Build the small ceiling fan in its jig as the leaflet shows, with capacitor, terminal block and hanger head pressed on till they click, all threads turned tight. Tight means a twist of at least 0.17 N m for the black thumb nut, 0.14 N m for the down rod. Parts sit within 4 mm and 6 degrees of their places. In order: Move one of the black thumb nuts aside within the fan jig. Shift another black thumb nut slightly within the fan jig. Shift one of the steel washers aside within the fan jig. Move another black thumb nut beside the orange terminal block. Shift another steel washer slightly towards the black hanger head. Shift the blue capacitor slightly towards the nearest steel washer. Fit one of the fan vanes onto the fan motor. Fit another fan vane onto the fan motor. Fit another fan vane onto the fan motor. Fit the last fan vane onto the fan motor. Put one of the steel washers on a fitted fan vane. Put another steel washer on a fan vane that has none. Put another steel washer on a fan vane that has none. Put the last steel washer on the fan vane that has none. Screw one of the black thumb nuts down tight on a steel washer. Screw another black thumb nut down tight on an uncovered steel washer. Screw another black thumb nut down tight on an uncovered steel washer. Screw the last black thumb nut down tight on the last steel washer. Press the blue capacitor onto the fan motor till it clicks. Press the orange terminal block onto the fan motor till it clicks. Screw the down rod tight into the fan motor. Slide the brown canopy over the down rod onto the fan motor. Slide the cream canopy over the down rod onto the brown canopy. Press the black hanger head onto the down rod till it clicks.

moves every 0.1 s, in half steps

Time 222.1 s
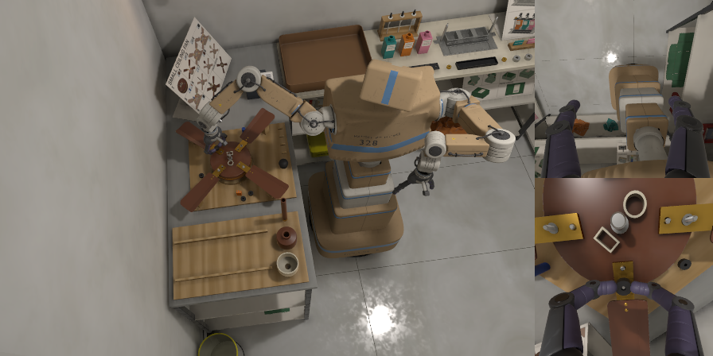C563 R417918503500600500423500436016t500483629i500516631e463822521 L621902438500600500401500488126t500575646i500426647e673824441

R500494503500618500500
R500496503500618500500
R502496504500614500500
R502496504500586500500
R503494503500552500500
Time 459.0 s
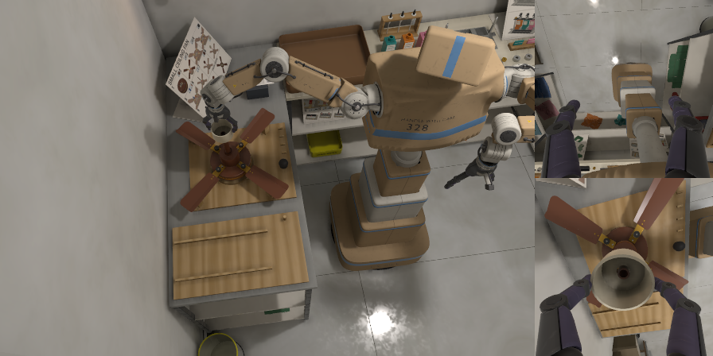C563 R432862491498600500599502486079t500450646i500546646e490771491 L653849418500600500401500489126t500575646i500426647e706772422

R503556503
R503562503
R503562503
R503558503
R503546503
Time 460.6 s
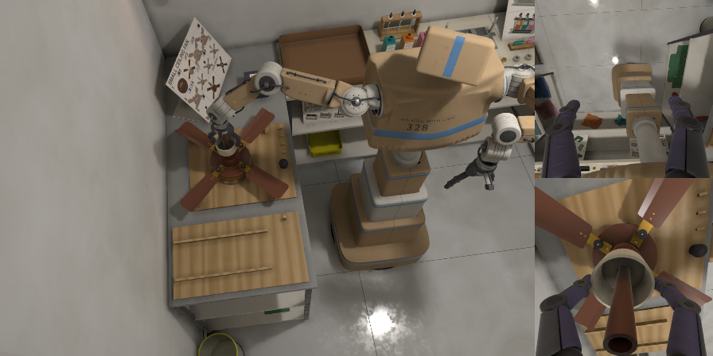C563 R432888491498600500599502486081t500449646i500547647e485787492 L653849418500600500401500489126t500575646i500426647e706772422

R503494503t500497500i500503500
R503482503t500495500i500504500
R503470503t500490500i500512500
R503458503t500494500i500510500
R509454511t500498500i500506500
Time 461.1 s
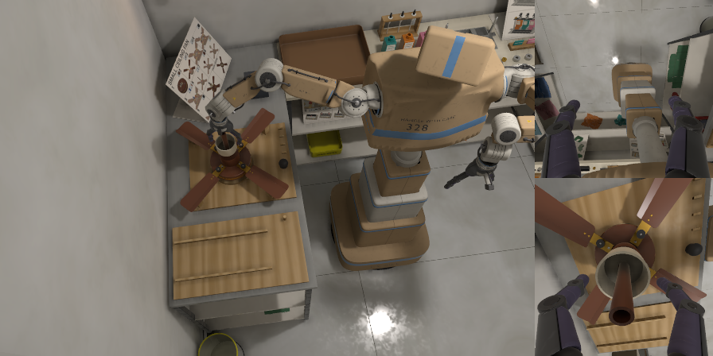C563 R432881491498600501599502486101t500440646i500558647e486783492 L653849418500600500401500489126t500575646i500426647e706772422

R532468552500504500500
R559488597498508499500
R583500618498510499500e547480592
R597504611498512499500
R614510586500514497500
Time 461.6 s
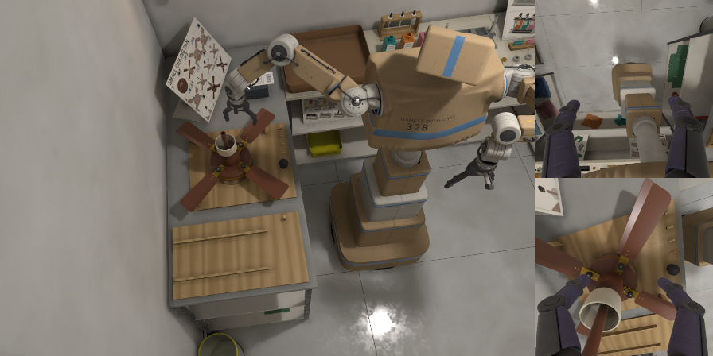C563 R451880516498600500597502477101t500441646i500558647e497775511 L653849418500600500401500489126t500575646i500426647e706772422

R623516551500514497500e554460545
R623522499500514497500e528450501
R620528451500516497500e505456473
R603534415500514497500e475474446
R588542396498512499500e449494421
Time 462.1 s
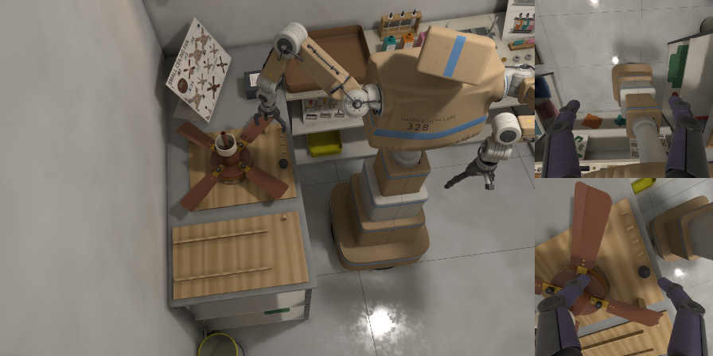C563 R481888506499600501594501465101t500441646i500558647e503765511 L654849418500600500401500489126t500575646i500426647e705772422

R573552399498510499500e441522427
R558558412498508499500e449550455
R535550445
R517536475
R505516494
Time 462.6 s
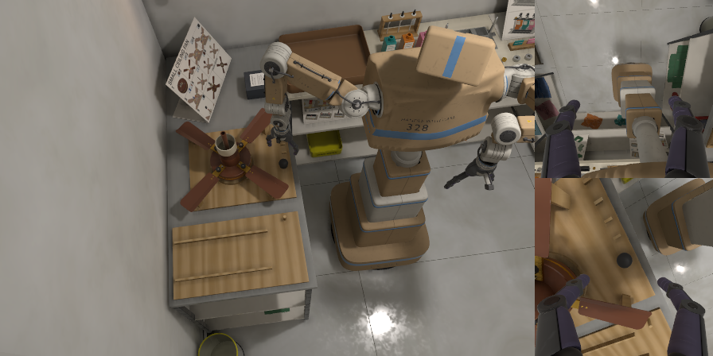C563 R491901490500600500592500461101t500441646i500558647e491774500 L653849418500600500401500489126t500575646i500426647e705772422

hold
hold
hold
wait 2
R500498503
hold
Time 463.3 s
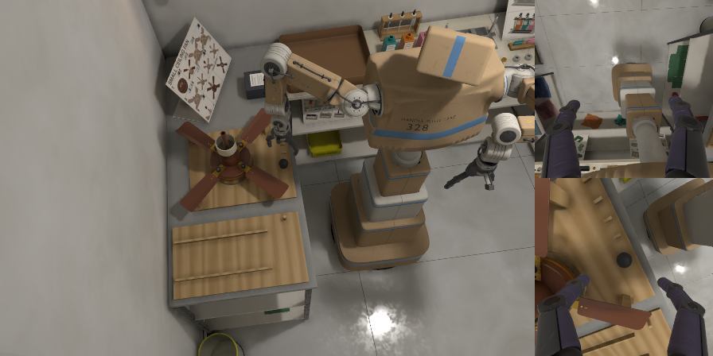C563 R491901490500600500592500461101t500441646i500558647e491775499 L653849418500600500401500489126t500575646i500426647e705772422

hold
hold
R502500501e496502489 L503502503
R502514501e492512472 L503514503e498518499
R502530501e489530461 L503532503e498534499
R503544503e486544458 L502544501e497544497
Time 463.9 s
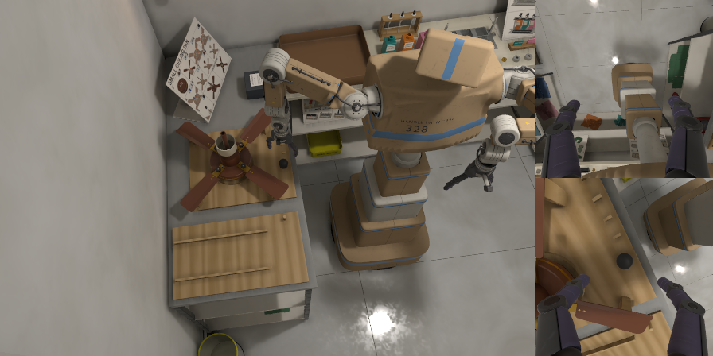C563 R491905490500600500592500461101t500441646i500558647e489778494 L654853418500600500401500489126t500575646i500426647e706776421

R503550503e484552457 L500550503e495548496
R502548504e488552463 L502548504e497548497
R502540504e492546469 L502542504e498544499
R503534503e495540469 L503534503e500538500
R502524501e498530469 L503524503e497530503
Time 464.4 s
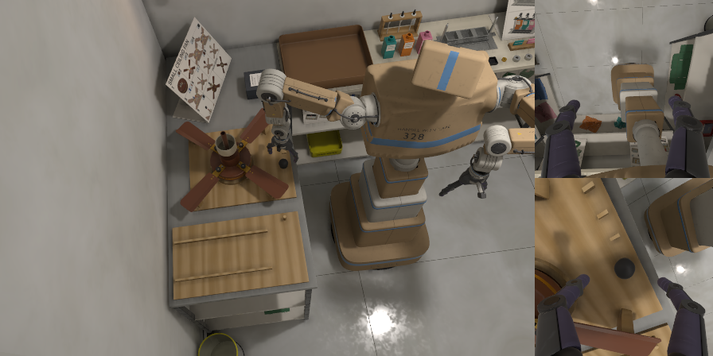C563 R491917490500600500592500461101t500441646i500558647e486791485 L653866418500600500401500489126t500575646i500426647e705788421

Re498516475
hold
hold
hold
hold
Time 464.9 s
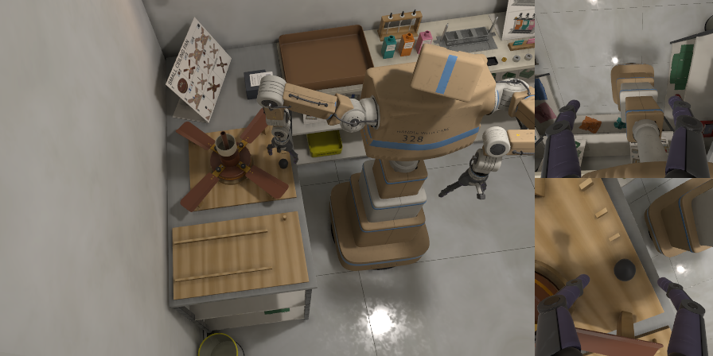C563 R491919490500600500592500461101t500441646i500558647e486793482 L654867418500600500401500489126t500575646i500426647e706790421

R503514500t500508500i500492500
R504530498t500512500i500488500
R503540500i500489500
R502542501t500506500i500488500e484552473
R503536503t500504500i500490500e486548467
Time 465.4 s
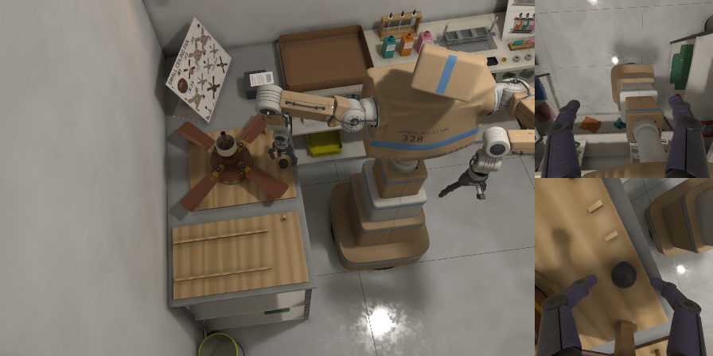C563 R491927489500600500592500461076t500453646i500545647e483802478 L653867418500600500401500489126t500575646i500426647e706790421

R502528504t500504500i500495500e491542468
R502520504500500500500t500506500i500496500e494530476
R503512503t500498500i500496500e498522485
Rt500504499i500487498
R502500501t500503500i500497500
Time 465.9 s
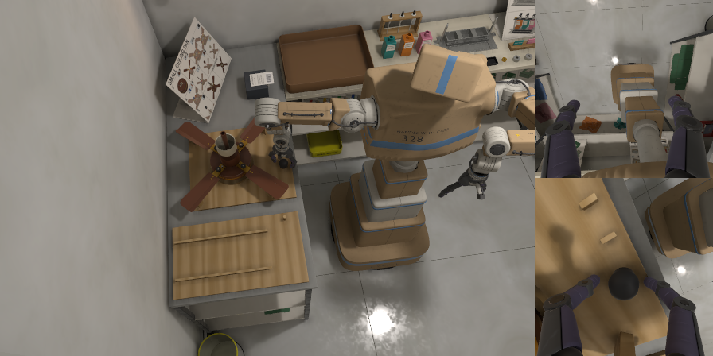C563 R491932489500600500592500461062t500457646i500535646e481810473 L654867418500600500401500489126t500575646i500426647e706790421

Rt500512499i500489498
Rt500502500i500506501
Rt500504500i500496501
Rt500504500i500496501
Ri500495500
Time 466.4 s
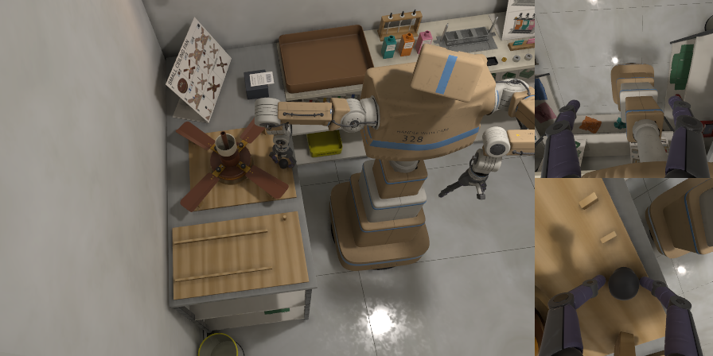C563 R491933489500600500592500461047t500466646i500530647e481810473 L654867418500600500401500489126t500575646i500426647e706790421

Rt500505500i500495500
Rt500505500i500495500
Rt500504500i500495500
Rt500504500i500495500
Rt500501500i500498499
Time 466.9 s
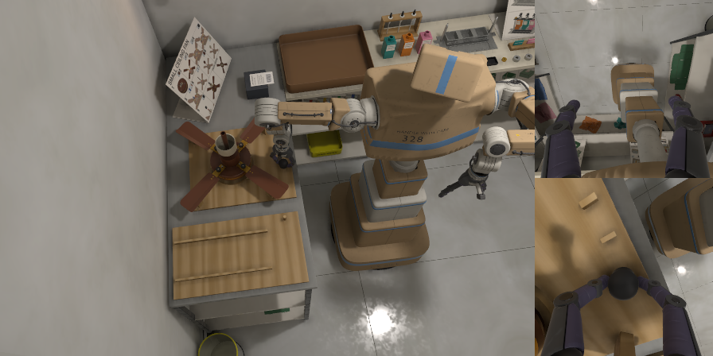C563 R491933489500600500592500461035t500472646i500524647e481810473 L654867418500600500401500489126t500575646i500426647e706790421

Rt500510497i500484494
Rt500520493i500470487
Rt500526489i500462480
Ri500463481
R503498503i500462481
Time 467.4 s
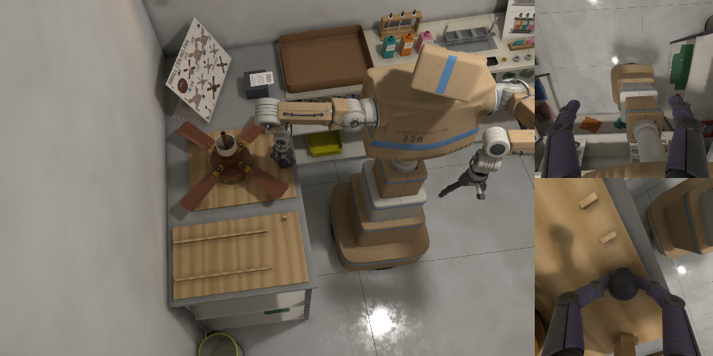C563 R491933489500600500592500461029t500476644i500522646e481810473 L653867418500600500401500489126t500575646i500426647e706790421

Rt500524491
hold
hold
R502484501e501488493
R502470501e504476493
R502456501
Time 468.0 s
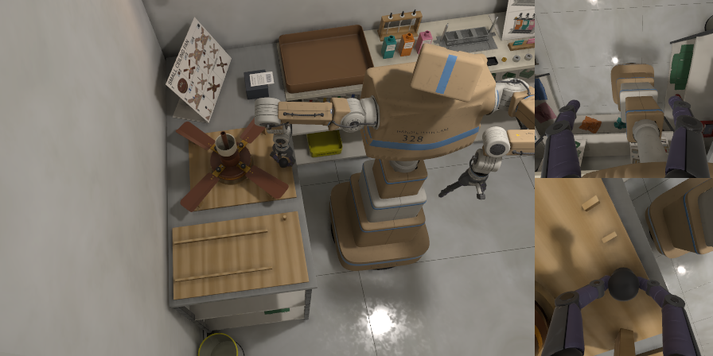C563 R491930489500600500592500461029t500476645i500522646e482807472 L653867418500600500401500489126t500575646i500426647e706790421

R500440503
R496410505
R492384503498498499500
R485372502498496499500
R473368503498492499500
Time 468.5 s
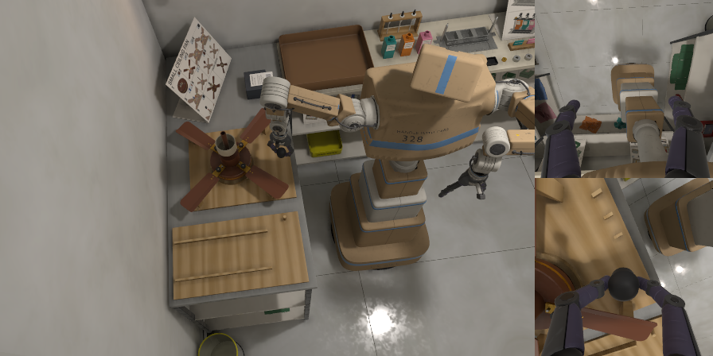C563 R489905490500600500593500462029t500476645i500522646e491781473 L654867418500600500401500489126t500575646i500426647e706790421

R456372504500488500500
R441376504498486499500e565426469
R427386505498482499500e542458457
R413396506498478499500e525478471
R398414507500474500500
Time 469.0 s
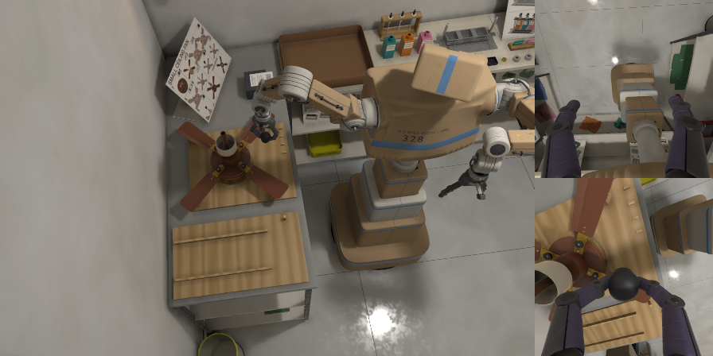C563 R472874490500600500597500476029t500476645i500522646e506764466 L654867418500600500401500489126t500575646i500426647e705790421

R387426508500472500500
R380440507498470499500
R377456507499468502500
R383476506499470502500
R397492506499474502500
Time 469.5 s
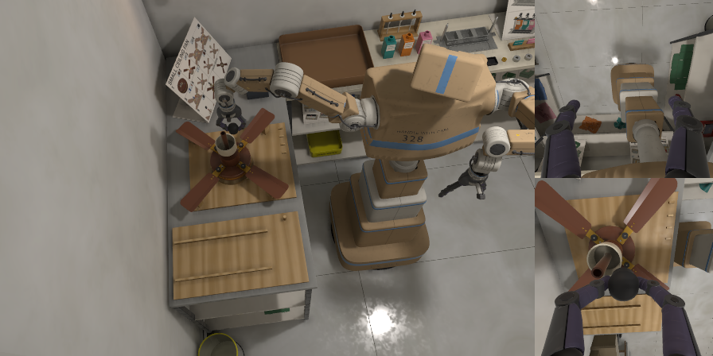C563 R440860491501600500600499504029t500476645i500522646e497772476 L653867418500600500401500489126t500575646i500426647e706790421

R436500503500482503500
R476502503
R497504503
R503506503
hold
